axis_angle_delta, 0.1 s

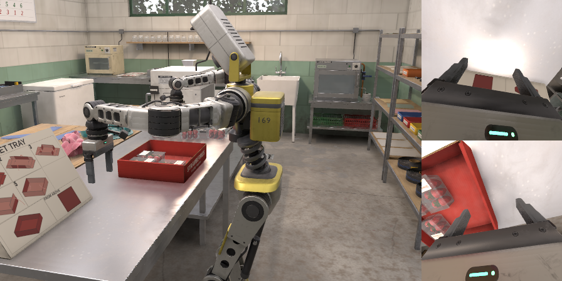R 419 -320 152, 0 1 -100, -7 -100 -1, 102. L 420 399 152, 0 0 -100, 0 100 0, 101. Base. Camera -241 1460 586, 25 -93 -26, -96 -26 0

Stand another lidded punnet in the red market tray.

right position: -1.7 -6.0 0.0; rotation: -0.33 0.26 -0.90 1.7
left position: 0.0 0.0 0.0; rotation: 0.95 -0.30 -0.04 0.1
base: 0.0 0.0 0.0
